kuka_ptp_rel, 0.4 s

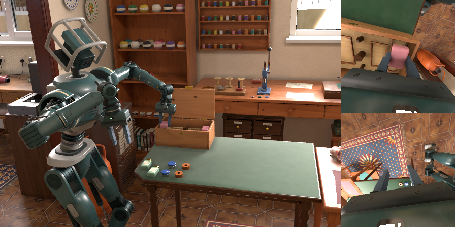R joints 106 76 -80 121 -80 102 -43, 377 -323 1132, 18 1 -98, -98 0 -18, 49. L joints 99 89 -116 116 -95 80 -63, 318 423 906, -10 1 -99, -99 0 10, 39. Torso joints 424. Base. Camera 959 -1574 1740, -27 90 -35, 96 27 -5

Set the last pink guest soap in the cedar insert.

L: PTP_REL {A1 -4.21, A2 -1.35, A3 -2.23, A4 -1.66, A5 -2.41, A6 -6.66, A7 0.32}
L: GRIP(34.9)
